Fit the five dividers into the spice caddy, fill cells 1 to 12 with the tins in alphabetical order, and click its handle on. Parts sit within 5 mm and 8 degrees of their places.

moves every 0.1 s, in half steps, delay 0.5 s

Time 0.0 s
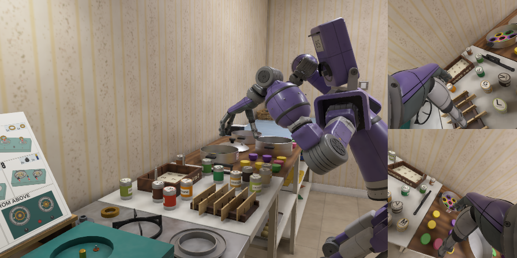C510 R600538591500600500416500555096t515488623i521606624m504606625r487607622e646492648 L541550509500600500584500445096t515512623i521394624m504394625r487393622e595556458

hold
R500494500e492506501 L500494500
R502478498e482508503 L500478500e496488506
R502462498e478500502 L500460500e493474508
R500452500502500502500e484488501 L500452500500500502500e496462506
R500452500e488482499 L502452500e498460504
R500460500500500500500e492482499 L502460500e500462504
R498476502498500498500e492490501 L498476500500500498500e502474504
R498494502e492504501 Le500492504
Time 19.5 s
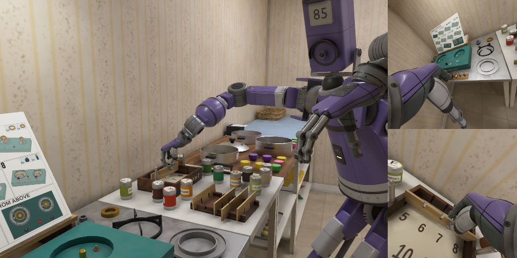C510 R473599564495600500409495541000t515539624i524555625m506554625r490543556e552522598 L565536388500600500599500514096t515512623i521394624m504394625r487393622e636545385

Rt500504499i499498499m500498499
Rt500499500i500501500m500501500
Rt500499500i501501500
Rt500498500i500502500m500502500
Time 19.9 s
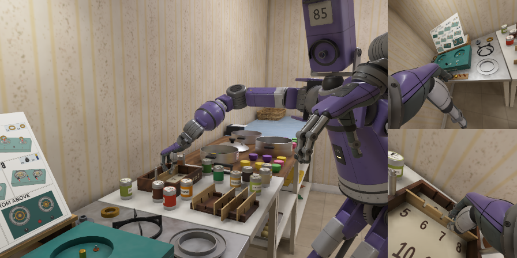C510 R473601563496600502409495541000t515539624i523555625m506554625r490543556e551523596 L565536388500600500599500514096t515512623i521394624m504394625r487393622e636544385

Rt500498500i500502500m500502500
Rt500494500i500506500m500506500r500499502
Rt500493500i500507500m500508500r500499505
Rm500506500r500499505
Rr500499506
Rr500499505
Rt500499500r500499504
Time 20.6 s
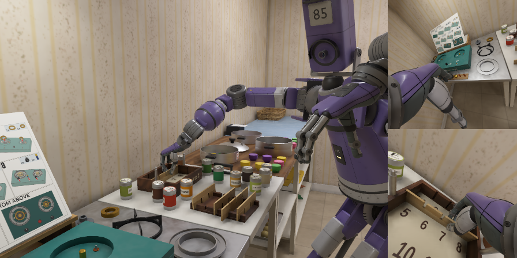C510 R473601563496600501409495541008t515535624i524559625m506558625r490543556e551523596 L565536388500600500599500514096t515512623i521394624m504394625r487393622e636545385

R500498500
R500496500
R500492500r500500501
R504474496
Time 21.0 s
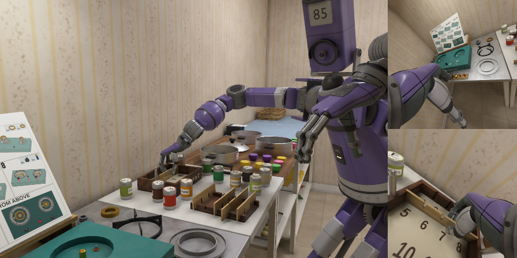C510 R473601563496600501409495541019t515530624i524564625m506564625r490541563e551523596 L565536388500600500599500514096t515512623i521394624m504394625r487393622e636545385

R513460487500502500500
R535464465e502476502
R557476442500504498500e498474494
R567484431
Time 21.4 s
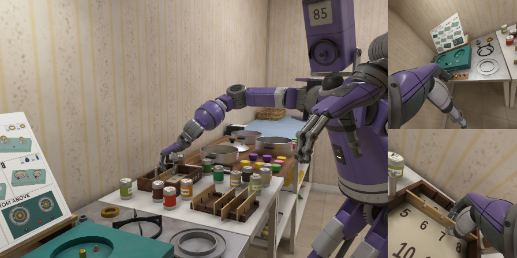C510 R473600563496600502409495541020t515529624i524564625m506564625r490540566e551523596 L565536388500600500599500514096t515512623i521394624m504394625r487393622e636545385

R570488427500504498500
R572494427
R570494427498504498500e484492471
R570496427e481490460
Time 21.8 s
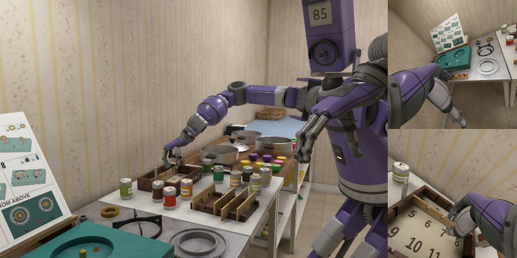C510 R481593556496600502410496543020t515529624i524564625m506564625r490540566e552518597 L565536388500600500599500514096t515512623i521394624m504394625r487393622e636544385

R570496427500504496500e479496456
R572498427e478500448
R572502427500504498500e478500444
R570498427498504498500e479504434
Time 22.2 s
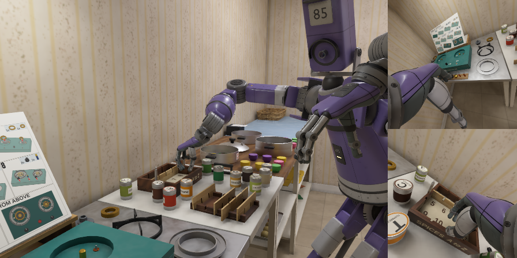C510 R496591540496600501411496545020t515529624i524564625m506564625r490540566e549516592 L565536388500600500599500514096t515512623i521394624m504394625r487393622e636545385

R570502427e481506434
R570504429500502498500e483510429
R570504429500504498500e486512421
R568508429498504498500e490518419
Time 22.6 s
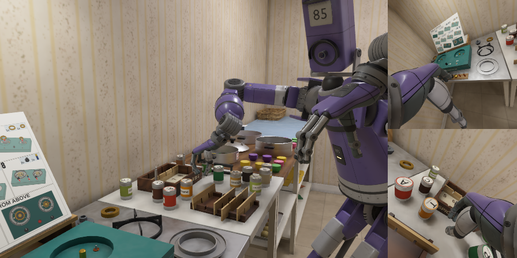C510 R512591524497600501412497547020t515529624i524564625m506564625r490540566e545516581 L565536388500600500599500514096t515512623i521394624m504394625r487393622e636544385

R565512433498504498500e494522421
R552518448e499522434
R539528461500502498500
R517518481
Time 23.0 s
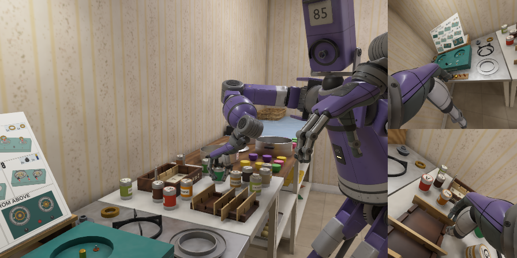C510 R527591508499600501413498550020t515529624i524564625m506564625r490540566e541518565 L565536388500600500599500514096t515512623i521394624m504394625r487393622e636544385

hold
R500500500
hold
hold
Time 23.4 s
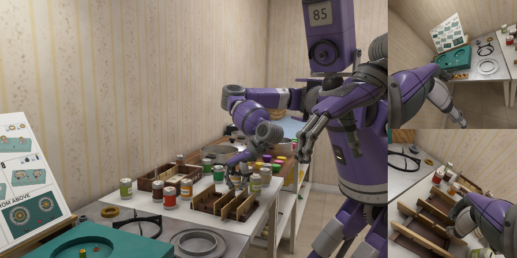C510 R539595496499600500414499552020t515529624i524564625m506564625r490540566e540523550 L565536388500600500599500514096t515512623i521394624m504394625r487393622e636544385

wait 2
R498514500
R498526500
R500530500
R500524500
